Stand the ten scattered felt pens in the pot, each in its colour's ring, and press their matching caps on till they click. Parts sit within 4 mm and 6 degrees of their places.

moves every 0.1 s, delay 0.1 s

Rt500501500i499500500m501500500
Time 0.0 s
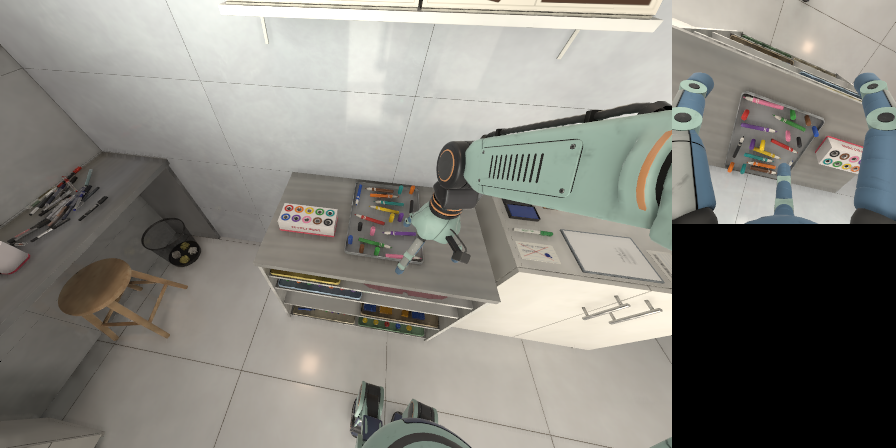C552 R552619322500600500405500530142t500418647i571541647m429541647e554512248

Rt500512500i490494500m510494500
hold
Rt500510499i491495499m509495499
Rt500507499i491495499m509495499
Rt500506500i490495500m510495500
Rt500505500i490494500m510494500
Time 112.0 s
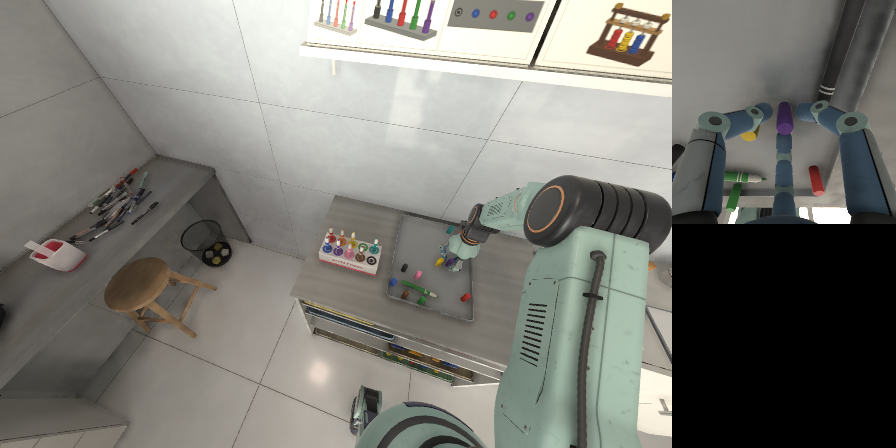C552 R607687351501600500569500427024t500481647i518510646m482510647e584560298

Rt500505500i496498500m504497500
Rt500505500i496498500m504497500
Rt500505500i496498500m504497500
Rt500505500i496497500m504498500
Rt500503498i497498498m504498498
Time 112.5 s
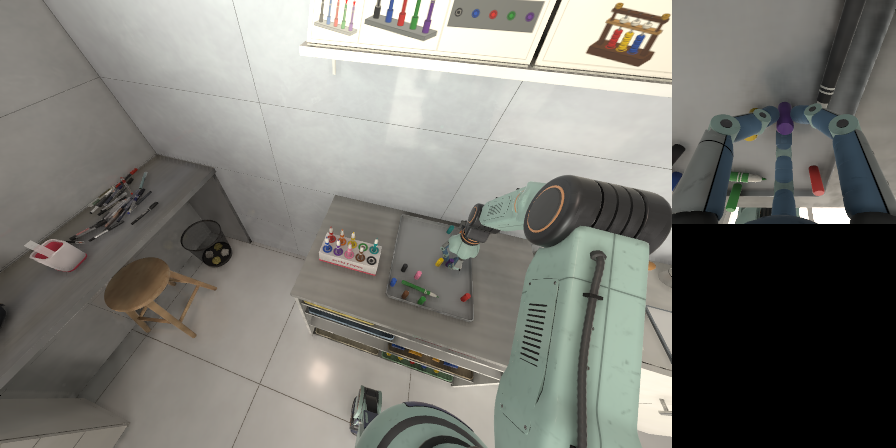C552 R607687351501600500569500427015t500486647i514508647m486508647e584560298

Rt500508495i490494494m510494494
Rt500512493i485491490m516491490
Ri484491490m516491490
Rt500512494
Ri485492491
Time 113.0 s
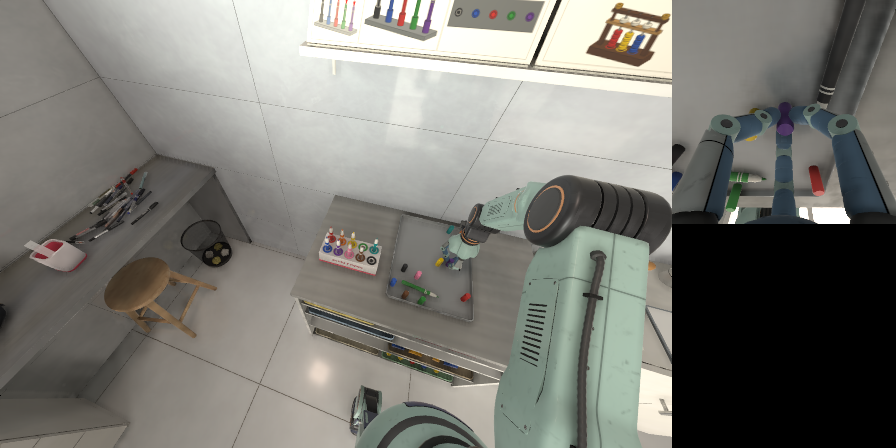C552 R607687351501600500569500427012t500487646i513507646m488507646e584560298

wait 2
R498481500501499500500
R494461500502499500500
R483451501503497499500
R470451501503494499500
R459458502501492500500
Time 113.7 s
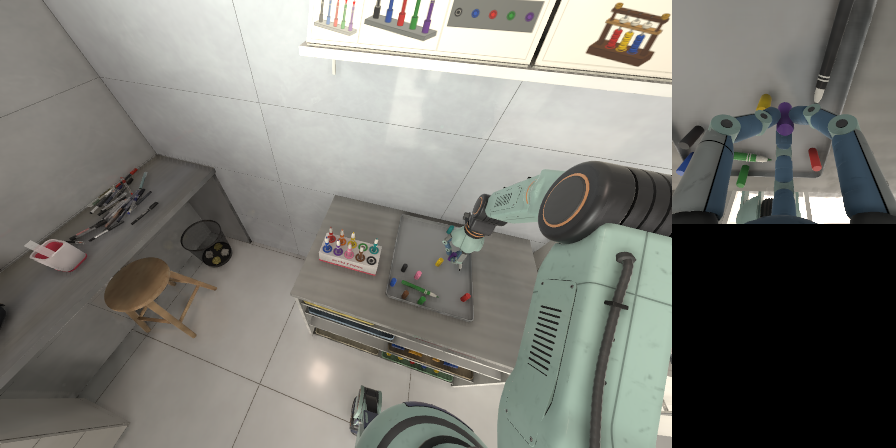C552 R602671352502600504571502430012t500487646i513507646m488507646e577545291

R450464504500490501500
R446473504499489501500
R443477504499488501500
R441481504499488501500
R440485504498487501500
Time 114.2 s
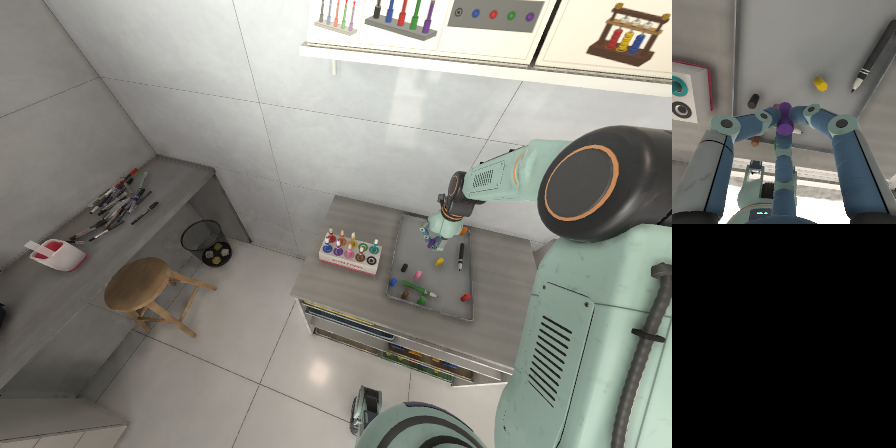C552 R573654353500600504584502446012t500487646i513507646m488507646e562535286

R440488504498487501500
R439490504498487501500
R440492504499487501500
R439494504499487501500
R440496503499488501500
